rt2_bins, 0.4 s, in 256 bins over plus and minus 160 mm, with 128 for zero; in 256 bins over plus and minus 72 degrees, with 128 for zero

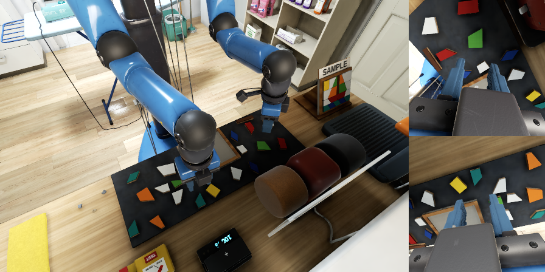R 630 -114 943, 0 0 -100, -11 -99 0, 40. L 560 180 950, 2 14 -99, 72 -69 -9, 39. Base. Camera 836 -210 1449, -53 29 -80, 48 88 0

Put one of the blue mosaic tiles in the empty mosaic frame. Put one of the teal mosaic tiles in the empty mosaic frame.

0 129 127 128 128 128 128 148 170 83 122 116 130 104 149 128 128 128
